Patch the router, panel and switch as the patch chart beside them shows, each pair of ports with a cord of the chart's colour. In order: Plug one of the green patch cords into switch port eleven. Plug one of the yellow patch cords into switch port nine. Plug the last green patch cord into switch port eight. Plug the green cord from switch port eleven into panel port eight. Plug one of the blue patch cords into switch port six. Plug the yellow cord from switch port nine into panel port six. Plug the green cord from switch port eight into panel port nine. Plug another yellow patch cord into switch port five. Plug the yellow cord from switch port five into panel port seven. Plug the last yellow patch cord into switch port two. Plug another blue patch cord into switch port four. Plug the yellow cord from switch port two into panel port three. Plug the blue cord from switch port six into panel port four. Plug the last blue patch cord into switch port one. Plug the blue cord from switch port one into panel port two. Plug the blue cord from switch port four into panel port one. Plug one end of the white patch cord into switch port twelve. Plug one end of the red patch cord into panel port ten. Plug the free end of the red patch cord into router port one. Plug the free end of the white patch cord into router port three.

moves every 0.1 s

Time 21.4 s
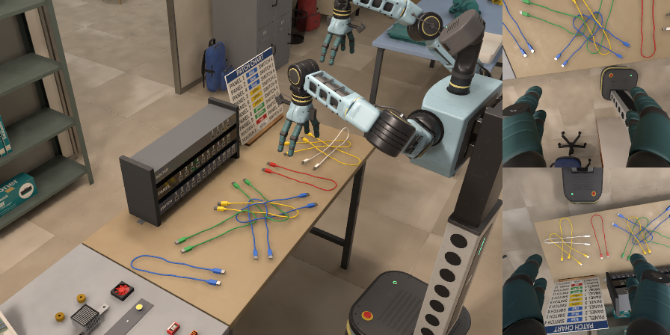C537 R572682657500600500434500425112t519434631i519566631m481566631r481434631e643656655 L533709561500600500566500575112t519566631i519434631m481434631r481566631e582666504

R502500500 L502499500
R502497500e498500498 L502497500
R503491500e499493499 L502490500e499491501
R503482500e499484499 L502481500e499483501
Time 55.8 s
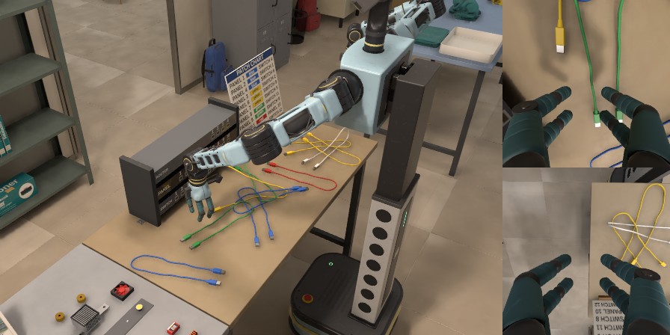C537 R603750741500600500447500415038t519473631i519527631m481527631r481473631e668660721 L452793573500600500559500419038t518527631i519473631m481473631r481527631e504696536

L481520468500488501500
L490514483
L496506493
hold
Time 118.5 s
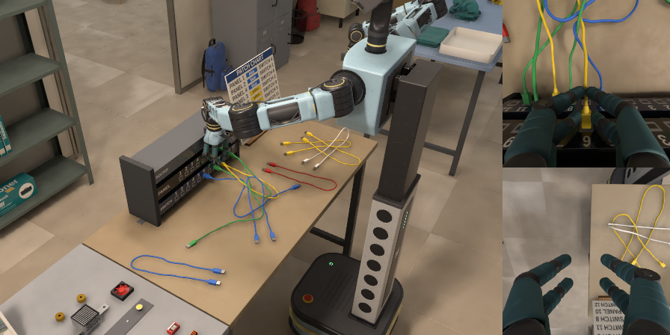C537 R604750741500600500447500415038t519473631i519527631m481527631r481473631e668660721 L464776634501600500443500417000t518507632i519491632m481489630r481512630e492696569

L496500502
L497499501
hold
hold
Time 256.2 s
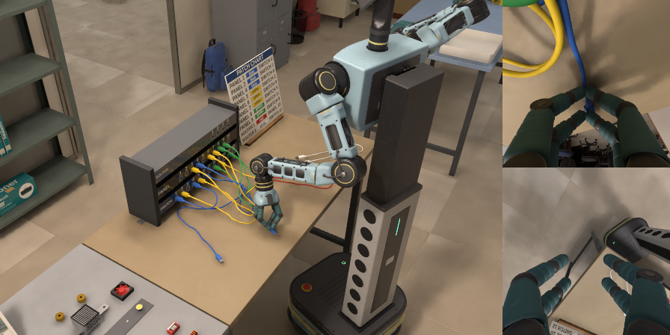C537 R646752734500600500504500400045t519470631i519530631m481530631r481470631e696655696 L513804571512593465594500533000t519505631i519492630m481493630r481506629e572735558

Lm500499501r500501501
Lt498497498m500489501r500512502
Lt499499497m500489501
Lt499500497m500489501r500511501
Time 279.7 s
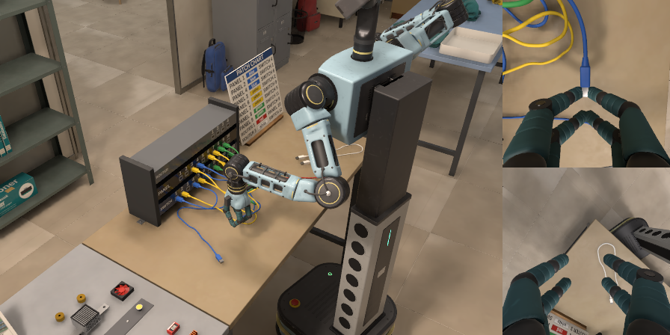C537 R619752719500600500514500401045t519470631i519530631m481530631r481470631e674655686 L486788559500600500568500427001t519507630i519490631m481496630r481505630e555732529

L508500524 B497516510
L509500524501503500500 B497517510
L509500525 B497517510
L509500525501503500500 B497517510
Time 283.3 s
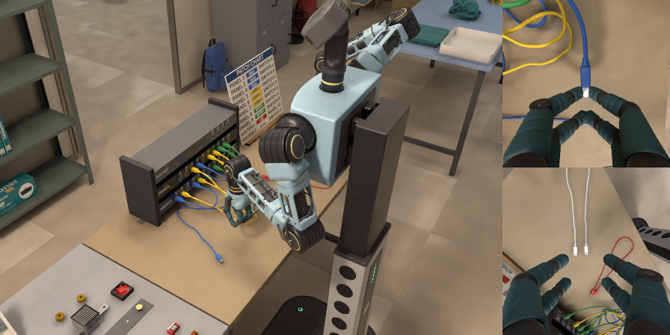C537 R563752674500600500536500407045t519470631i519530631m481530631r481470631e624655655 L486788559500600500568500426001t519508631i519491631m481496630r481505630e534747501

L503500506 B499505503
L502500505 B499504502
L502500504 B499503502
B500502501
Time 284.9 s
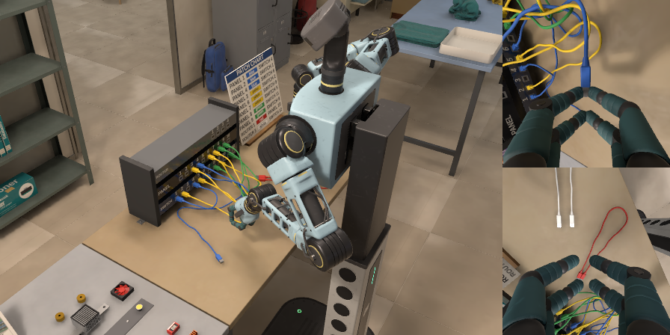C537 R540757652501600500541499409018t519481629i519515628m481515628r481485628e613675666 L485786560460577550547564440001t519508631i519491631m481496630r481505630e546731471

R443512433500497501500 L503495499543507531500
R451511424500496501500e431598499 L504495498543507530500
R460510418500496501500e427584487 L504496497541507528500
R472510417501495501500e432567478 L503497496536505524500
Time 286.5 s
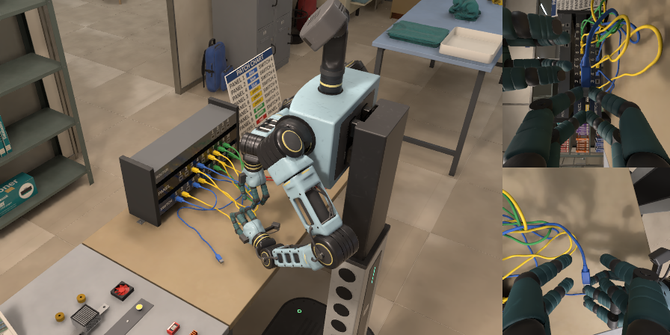C537 R499774571500600501553501415036t519474631i519526631m481526631r481474631e536727636 L486782560447500585500600500001t519508631i519491631m481496630r481505630e550729472

hold
hold
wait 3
L502499500
hold
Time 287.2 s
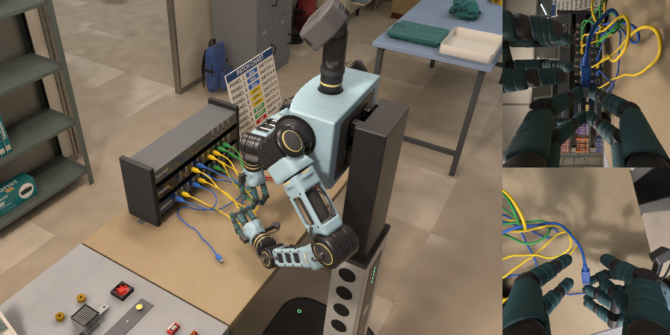C537 R499774571500600501553500415036t519474631i519526631m481526631r481474631e537727636 L486782560447500585500600500001t519508631i519491631m481496630r481505630e550729472

hold
hold
R501507502499496500500t500504500i500495500m500495500r500505500
R502513503499494500500
R502518503499494501500t500504500i500495500
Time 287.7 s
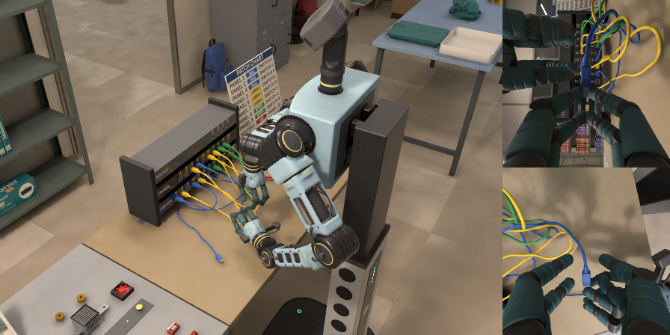C537 R499776571500600500556500417030t519477631i519523631m481523631r481477631e537727637 L486782560447500585500600500001t519508631i519491631m481496630r481505630e550729472

R501517501t500504500i500495500m500495500r500505500
R501512500t500504500i500495500m500495500r500504500
R501507500500500500500t500504500i500495500r500504500
Rt500504500i500495500m500495500r500504500
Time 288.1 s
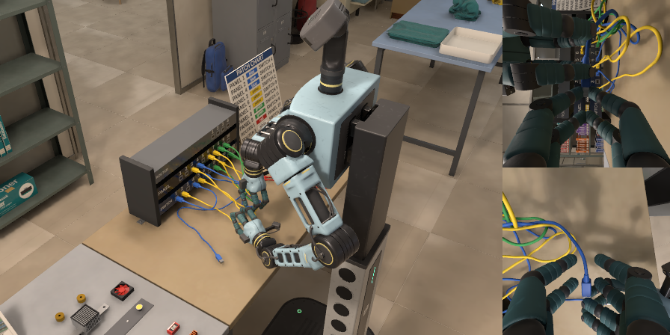C537 R499781571500600500558500419021t519481631i519518631m481518631r481481631e538728637 L486782560447500585500600500001t519508631i519491631m481496630r481505630e550729472

Rt500504500i500495500m500495500r500504500
Rt500504500i500495500r500504500
Rt500504500i500495500m500495500r500504500
Rt500504500i500495500m500495500r500504500
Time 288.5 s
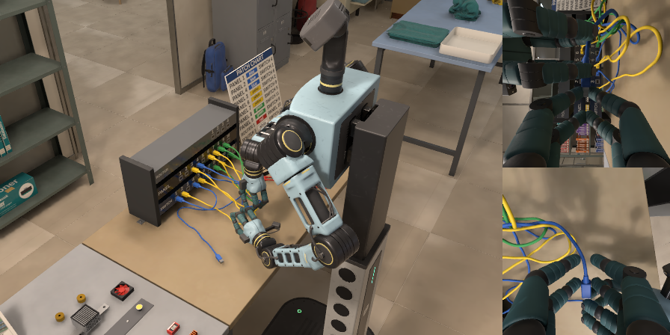C537 R499781571500600500558500419011t519486631i519512631m481514631r481485631e538728637 L486782560447500585500600500001t519508631i519491631m481496630r481505630e550729472

Rt500504500i500495500m500501500r500499500
Rt500504501i500495500m500501500r500499500
Rt500504500i500495500
Rt500505500i500494500
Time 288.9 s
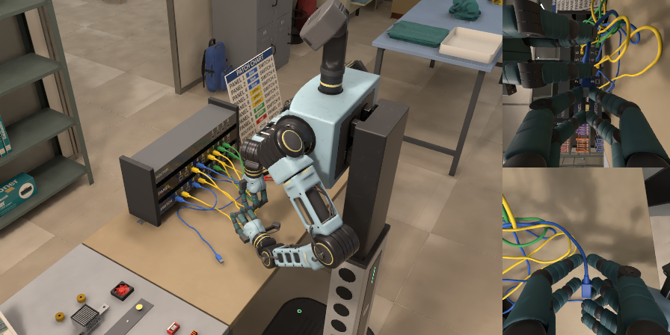C537 R499781571500600500558500419003t519489632i519508632m481515632r481485631e538728637 L486782560447500585500600500001t519508631i519491631m481496630r481505630e550729472

Rt500507499i500494499
Ri500493499
Rt500508497i500488495m500490497r500509497
Rt500520488i500470481m500471485r500528486
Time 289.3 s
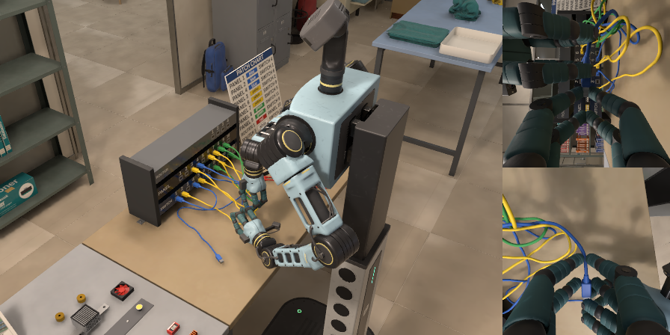C537 R499781571500600500558500419001t519490633i519507633m481513631r481487631e538728637 L486782560447500585500600500001t519508631i519491631m481496630r481505630e550729472

Rt499531479i500457464m500458470r500541471
Rt499534476i500455458m500456465r500543466
hold
Le509500508
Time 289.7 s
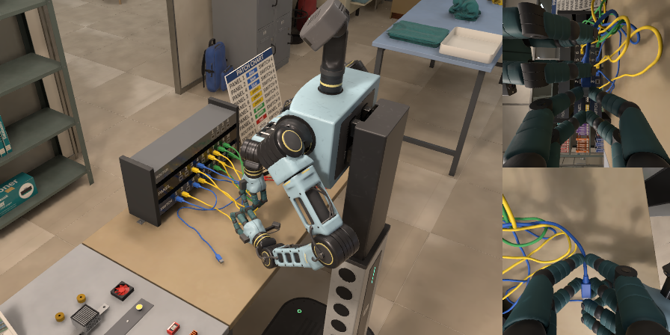C537 R499781571500600500558500419000t519490632i519506632m481511631r481488630e538728637 L486782560447500585500600500001t519508631i519491631m481496630r481505630e550729472

Le518499518
L501499500e525498528
Le526498533
Lt500477487i501536472m500531476r500469476e524498535
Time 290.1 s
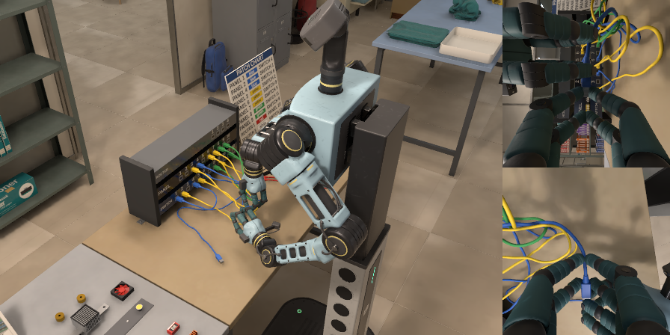C537 R499781571500600500558500419000t519490632i519506632m481511631r481488630e538728637 L486782560447500585500600500001t519508631i519491631m481496630r481505630e557728479

Lt500492497i500514494m500512494r500488494
Lt500501500i500499500m500499500r500501500
Lt500503500i500497500m500497500r500503500
Lt500505500i500495500m500495500r500505500
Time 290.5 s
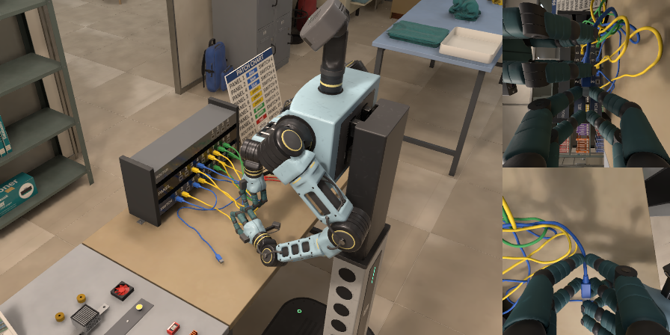C537 R499781571500600500558500419000t519490632i519506632m481511631r481488630e538728637 L486782560447500585500600500006t519511631i519488631m481493630r481507630e561728485

Lt500517499i500483499m500483500r500517500
L501500500t500518500i500481500m500482501r500518501
Lt500513500i500488500m500484501r500516501
Lt500504500r500509500
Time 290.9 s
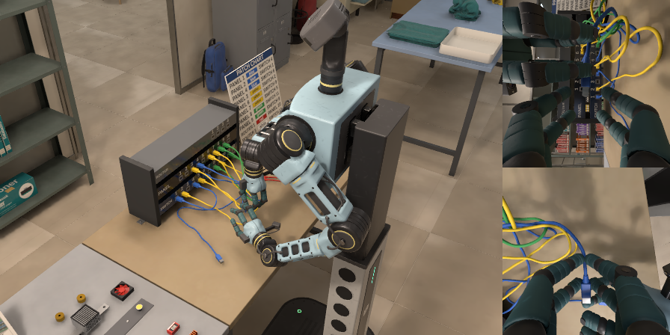C537 R499781571500600500558500419000t519490632i519506632m481511631r481488630e538728637 L486782560447500585500600500039t519528631i519472631m481476631r481524631e561728485

hold
hold
hold
L501500498
L504500491
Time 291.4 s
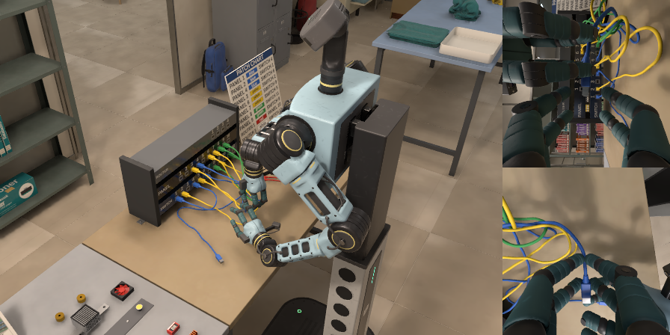C537 R499781571500600500558500419000t519490632i519506632m481511631r481488630e538728637 L486782560447500585500600500038t519527631i519472631m481474631r481527631e561728485

L507500482499500500500
L507499472494500497500e509483486
L505499466489500494500e512476482
L499499469485500491500e509475476
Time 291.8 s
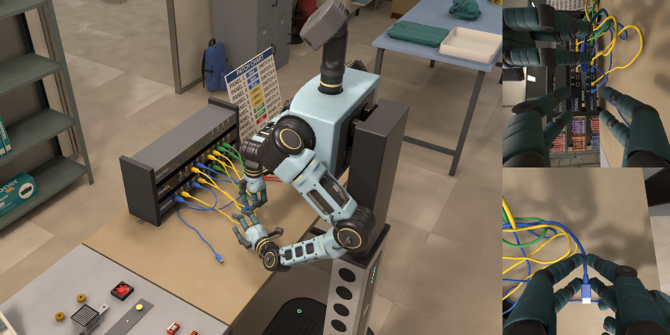C537 R499781571500600500558500419000t519490632i519506632m481511631r481488630e538728637 L488782550448510585505600492038t519527631i519472631m481474631r481527631e563723481

L494499475483500490500
L490498480483500489500e494479467
L488496483483500490500e508484494
L485497483479500487500e516490515
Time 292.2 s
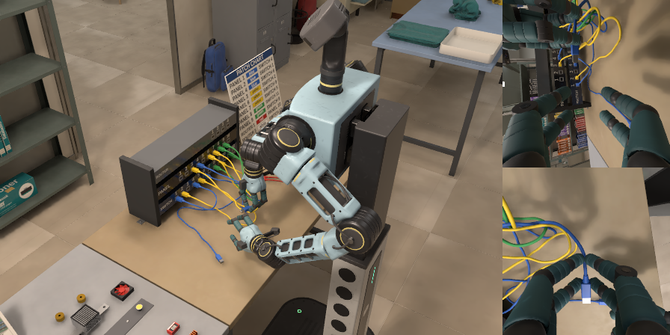C537 R499781571500600500558500419000t519490632i519506632m481511631r481488630e538728637 L485782543451533581517594472038t519527631i519472631m481473631r481527631e563716472

L481499483474500484500e512498514
L477500482470499482500e502509513
L467502482465500480500e489533524
L458506480459499477500e466558534
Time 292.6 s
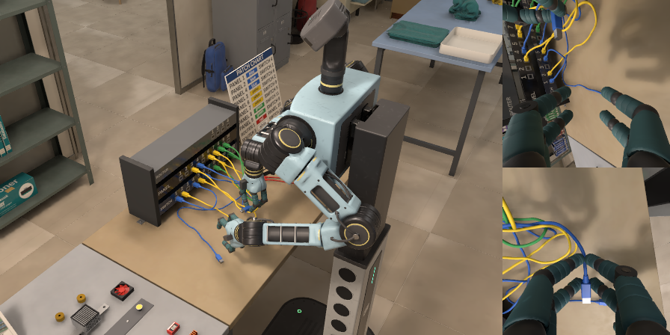C537 R499781571500600500558500419000t519490632i519506632m481511631r481488630e538728637 L476783538464568564534573441038t519527631i519472631m481473631r481527631e566719478

R492498505500504500500 L458505475454498474500e442569530
R482495513500510500500 L465500470453496474500e421563515
R468490522500526500500 L473496471456497476500e406548495
R457487529500543500500 L476496475462498478500e401532487
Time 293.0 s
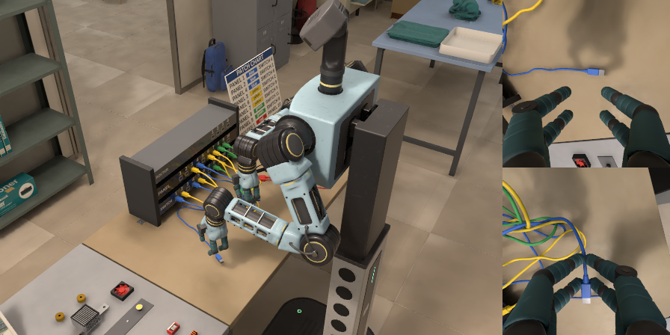C537 R492779576500600500542500409000t519490632i519506632m481511631r481488630e538727637 L465784528489598519551522417038t519527631i519472631m481473631r481527631e543740484

R450485533500555500500 L478491474472504485500e414513476
R448484535500560500500 L481482469484513492500e436493463
R447483536500560500500 L483472462493523497500e453475447
R447483537501558501500 L483464455498530499500e461459438
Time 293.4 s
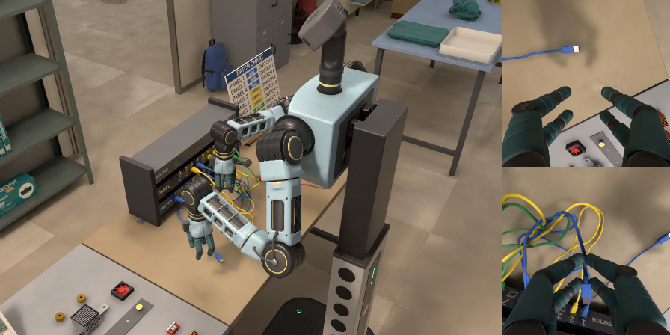C537 R473774588501600499474499404000t519490632i519506632m481511631r481488630e535726635 L458778516499600500538501407038t519527631i519472631m481473631r481527631e519740472

R446487537501544501500 L482459451499533499500e466447437
R445494538501525501500 L480458451500534499500e474444445
R454505532500510501500 L481460455500531500500e483448457
R467515524 L483465461500528500500e491459470
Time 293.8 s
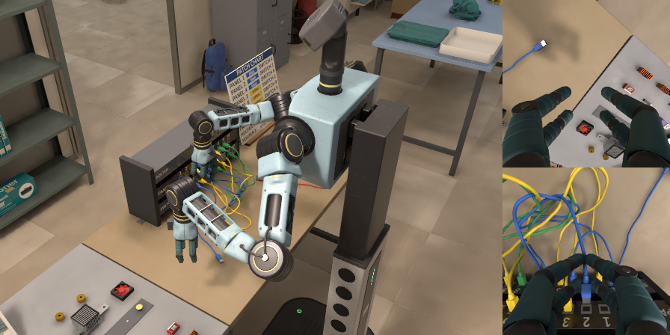C537 R455773600502600499445500416000t519490632i519506632m481511631r481488630e526719630 L451764499500600501500501400038t519527631i519472631m481473631r481527631e510722452

R482515514 L489475473499520500500e495474483
R493509507 L495486485e497487493
hold
hold
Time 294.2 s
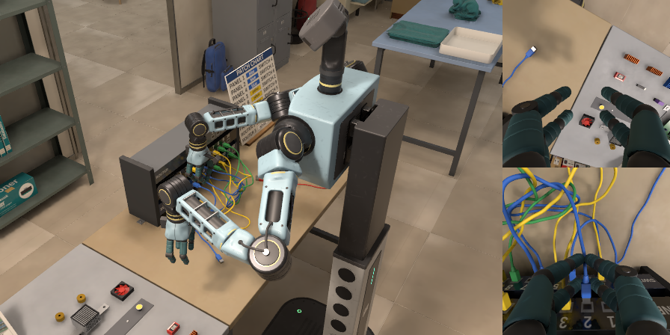C537 R452776603501600499445500416000t519490632i519506632m481511631r481488630e524717627 L449759494500600500486500401038t519527631i519472631m481473631r481527631e509715448

L501500500500500500500
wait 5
R501499501
hold
hold
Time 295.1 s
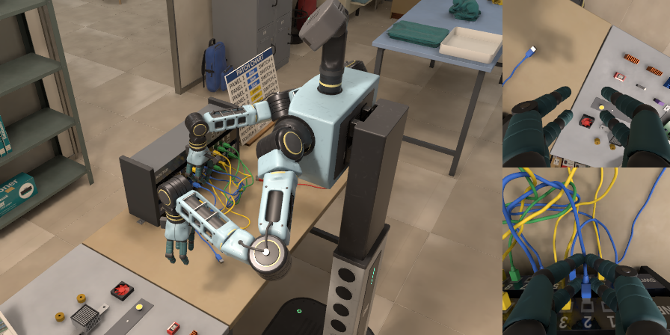C537 R452776603500600499445500416000t519490632i519506632m481511631r481488630e524717627 L449759494500600500486500401038t519527631i519472631m481473631r481527631e509715448

R501499500
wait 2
R499499501
R497500501
R496500502
R496499503
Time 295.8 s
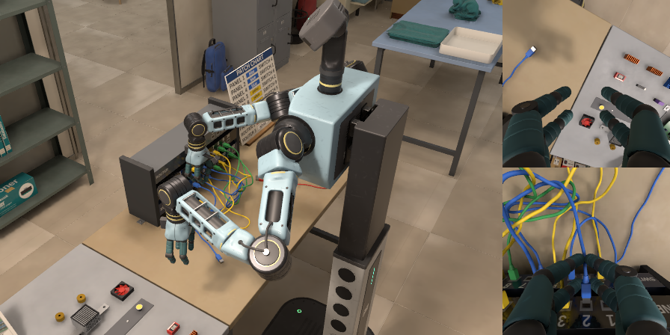C537 R450776603500600499445500416000t519491632i519506632m481511631r481488630e523717626 L449759494500600500486500401038t519527631i519472631m481473631r481527631e509715448

R496499504
R495499504
R494499505
R492498506
